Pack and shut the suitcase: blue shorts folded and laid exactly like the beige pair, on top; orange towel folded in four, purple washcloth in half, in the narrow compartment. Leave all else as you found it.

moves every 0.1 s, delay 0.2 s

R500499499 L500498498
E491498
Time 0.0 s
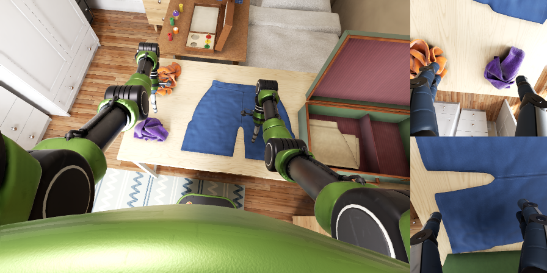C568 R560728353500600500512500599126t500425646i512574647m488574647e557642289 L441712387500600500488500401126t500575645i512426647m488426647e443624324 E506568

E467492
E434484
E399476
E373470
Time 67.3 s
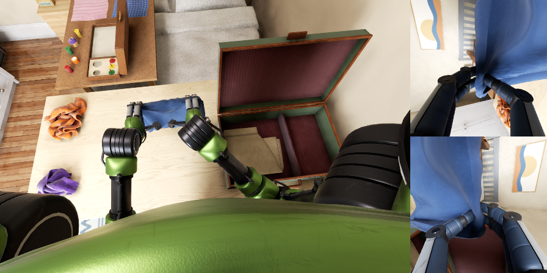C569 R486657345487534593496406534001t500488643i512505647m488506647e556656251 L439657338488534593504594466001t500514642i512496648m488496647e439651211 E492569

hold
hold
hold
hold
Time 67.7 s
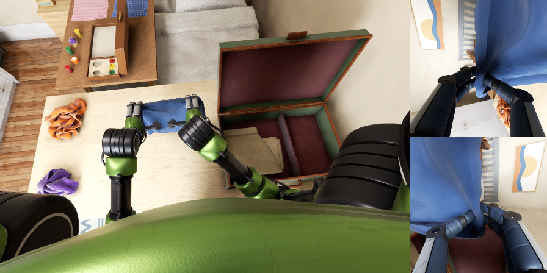C569 R486658345487534593496406534001t500488643i512505647m488506647e556656251 L439657338488534593504594466001t500514642i512496648m488496647e439651211 E492569

hold
hold
hold
hold
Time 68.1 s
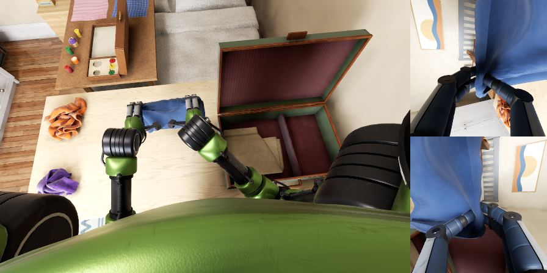C569 R486658345487534593496406534001t500488643i512505647m488506647e556656251 L439657338488534593504594466001t500514642i512496648m488496647e439651211 E492569

hold
hold
hold
hold
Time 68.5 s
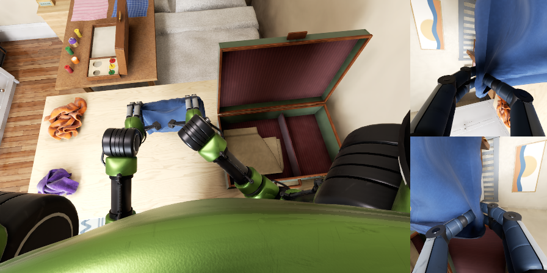C569 R486658345487534593496406534001t500488643i512505647m488506647e556656251 L439657338488534593504594466001t500514642i512496648m488496647e439651211 E492569

hold
hold
hold
hold
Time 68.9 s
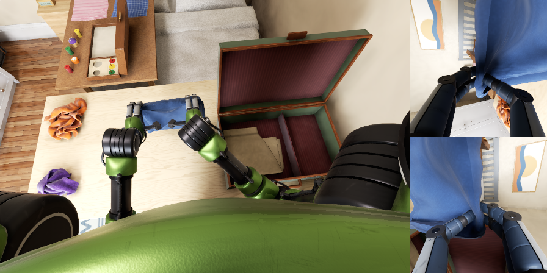C569 R486658345487534593496406534001t500488643i512505647m488506647e556656251 L439657338488534593504594466001t500514642i512496648m488496647e439651211 E492569

hold
hold
hold
hold
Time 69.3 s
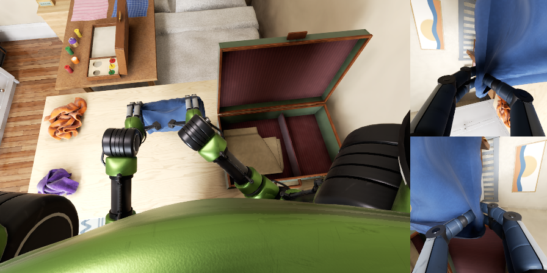C569 R486658345487534593496406534001t500488643i512505647m488506647e556656251 L439657338488534593504594466001t500514642i512496648m488496647e439651211 E492569

hold
hold
hold
hold
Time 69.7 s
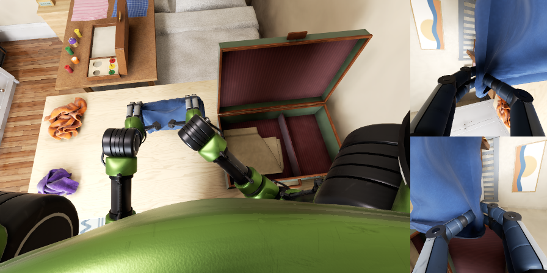C569 R486658345487534593496406534001t500488643i512505647m488506647e556656251 L439657338488534593504594466001t500514642i512496648m488496647e439651211 E492569

hold
hold
hold
hold
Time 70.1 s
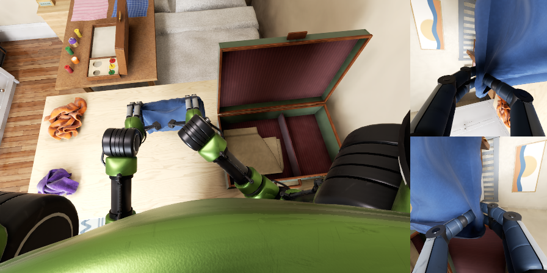C569 R486658345487534593496406534001t500488643i512505647m488506647e556656251 L439657338488534593504594466001t500514642i512496648m488496647e439651211 E492569

R504499499 L503499499
R508498500 L507498500
R513498501 L513498501501500500500
R518497501501500500500 L517497501
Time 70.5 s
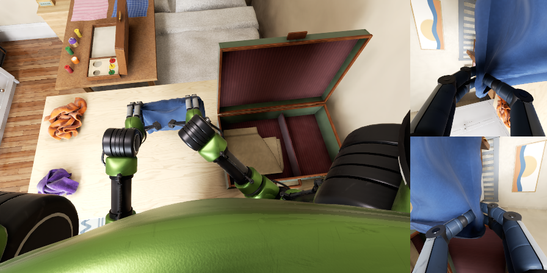C569 R487658345487534593496406534001t500488643i512505647m488506647e556656251 L439657338488534593504594466001t500514642i512496648m488496647e439651211 E492569

R523497501 L522498501
R528497502502500500500 L527497502501500500500
R532496503 L533497503502500501500
R537497503502500500500 L536496504
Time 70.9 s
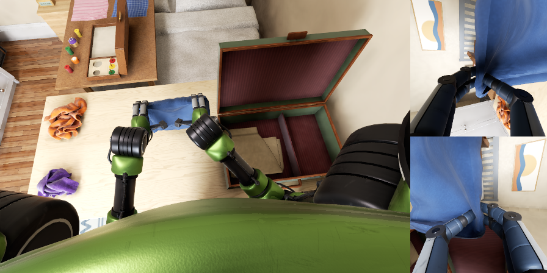C569 R493657345487534593496406534001t500488643i512505647m488506647e559655248 L445657339488534593505594467001t500514642i512496648m488496647e437652213 E492569

R539496504502501500500 L539496504502500500500
R540497504502501500500 L540497503502500500500
R540497504502501500500 L540497503
R540498503502500500500 L540498503502501500500
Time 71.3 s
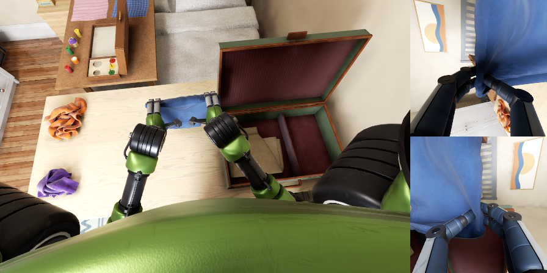C569 R504656347487532594496405532001t500488643i512505647m488506647e563654241 L457656341487532594504595469001t500514642i512496648m488496647e433653219 E492569

R540498503503500500500 L539497504
R540498503 L539498504502500500500
R540498503502500500500 L539498504502500500500
R539499504502501500500 L539499504
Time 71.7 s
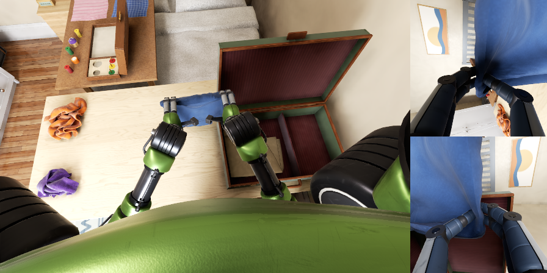C569 R518655348487530595496405530001t500488643i512505647m488506647e565652232 L470655342488530595504595470001t500514642i512496648m488496647e432654227 E492569

R539499504 L539499504
R539499504 L539499504
R540499504499500500500 L539499504498500500500
R540499504497500500500 L539499504497500500500
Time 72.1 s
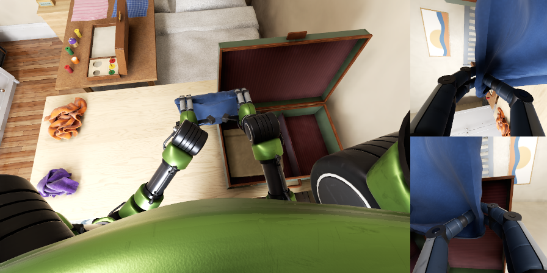C569 R529655350487529595496404528001t500488643i512505647m488506647e560650224 L482655343487528595504596472001t500514642i512496648m488496647e436656235 E492569

R539499504496500499500 L539500504496500500500
R539499504496501499500 L539500504496500499500
R539500504496501499500 L539500503496501499500
R540501503496501499500 L539500503496501499500
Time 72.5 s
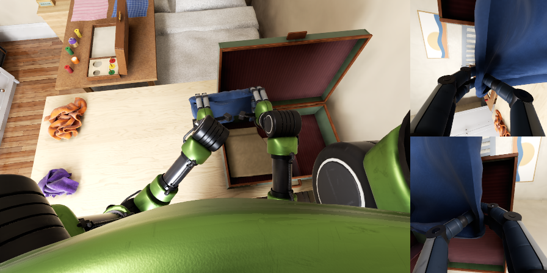C569 R544655351487532594496405531001t500488643i512505647m488506647e551650223 L497655345487531594504595469001t500514642i512496648m488496647e444656244 E492569

R539501503496500499500 L538500503496501500500
R539501503496500499500 L539501503496500499500
R539501503496500499500 L538501503495500499500
R539501504495500499500 L539502503495500499500
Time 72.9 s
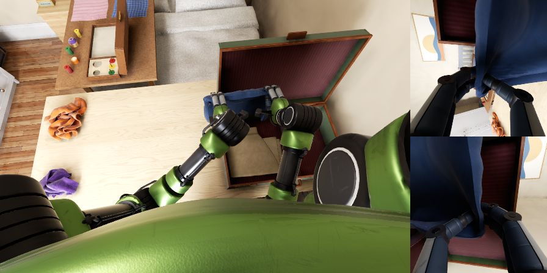C569 R556656352488536593495407535001t500488643i512505647m488506647e545652229 L509655346488535593505594465001t500514642i512496648m488496647e454655251 E492569

R538503503494501499500 L537503504494500499500
R536504504493501499500 L535505504494500499500
R530511504492501499500 L529511504492501499500
R523517504491500498500 L523518504490501499500
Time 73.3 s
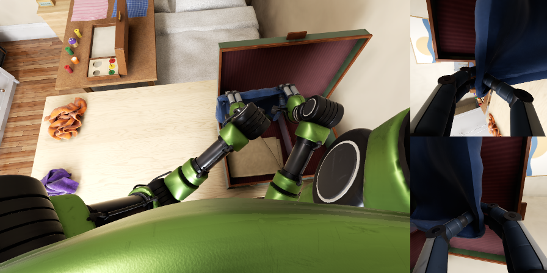C569 R571657354488542590495409542001t500488643i512505647m488506647e543654239 L523657348488542590506591459001t500514642i512496648m488496647e464652257 E492569

R515525504489500498500 L514525504489500498500
R508528504489500498500 L508528504489500498500
R503528504489500498500 L503528503490500498500
R500524503491500499500 L500525503491500498500
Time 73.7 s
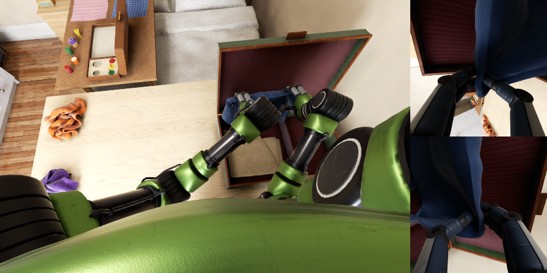C569 R579664356489552585493414551001t500488643i512505647m488506647e546656247 L531664349488552585507586449001t500514642i512496648m488496647e470648262 E492569

R499520502492500499500 L498521502492500499500
R499517501494500499500 L498517501493500499500
R499513500495500499500 L499513500495501499500
R499510500496500499500 L499509500496501499500
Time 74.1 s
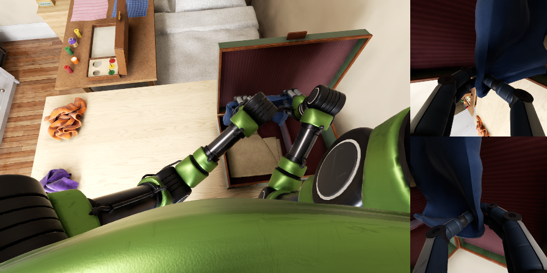C569 R579673357489561579492421560001t500488643i512505647m488506647e548656251 L532672351489560579508580440001t500514642i512496648m488496647e471647265 E492569

L499505500
hold
hold
hold
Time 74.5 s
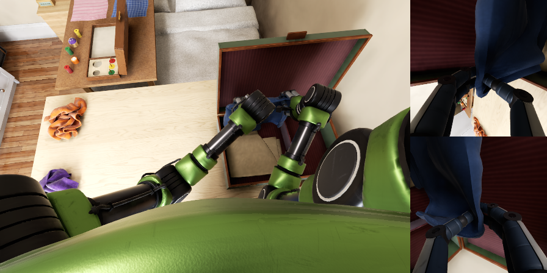C569 R579676357490564576492423564001t500487643i512505647m488506647e549656252 L532676351490564576508577436001t500514642i512496648m488496647e471647266 E492569

hold
hold
L498499498
R498498498 L497498498
